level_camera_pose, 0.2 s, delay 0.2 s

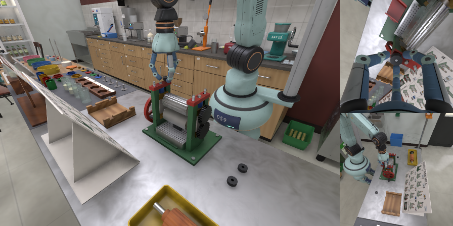R -16 196 581, 0 100 0, -65 0 -76, 34, tips 0 -25 147, 21 12 146, -22 13 147. Base. Camera 424, -1 52 85, 100 1 0
R496549395500600500435500424034t500500500i500500500m500500500 B500500500

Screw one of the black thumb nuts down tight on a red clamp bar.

R496549395501600500526500403035
